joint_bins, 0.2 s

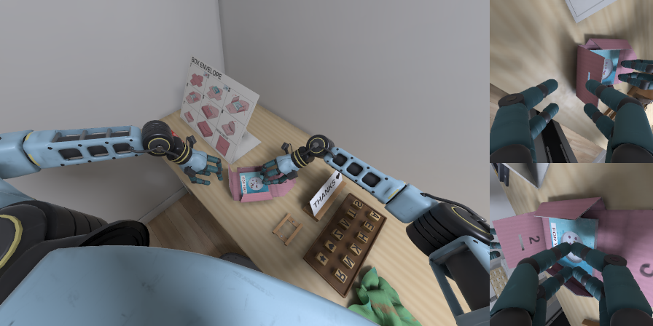R joints 60 24 -79 79 -76 64 -71, 438 46 46, -27 63 -73, 28 -67 -69, 0, tips 18 -7 131, 19 6 131, -19 8 130, -19 -5 131. L joints 94 89 -114 136 -95 50 -21, 360 216 98, 19 -42 -89, 37 -81 46, 34, tips 19 26 131, 19 -25 131, -19 -25 131, -19 26 131. Torso joints 677. Base. Camera 122 24 586, 54 18 -82, 31 -95 0

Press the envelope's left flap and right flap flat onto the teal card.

133 133 121 143 114 118 172 218 128 96 128 128 165 128 128 164 128 128 90 128 128 128 128 128 128 128 128 79 128 128 128 128 128 128 128 128 128 128 128 128 128 128 128 128
